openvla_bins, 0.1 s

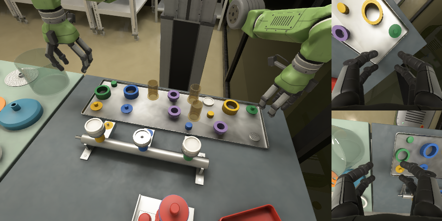R -311 -155 604, -4 65 76, 100 9 -3, 60, tips 18 -38 146, 18 38 146, -18 38 147, -18 -38 146. L 345 -13 566, -4 65 76, 86 -36 35, 44, tips 18 32 147, 18 -28 147, -18 -28 147, -18 27 147. Base. Camera 518, 4 -65 -76

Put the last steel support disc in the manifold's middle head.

128 128 128 128 128 128 122 128 128 128 128 128 128 128 128 128 128 128 128 126 130 126 128 136 137 71 128 123 128 128 133 127 128 135 127 128 123 127 128 128 128
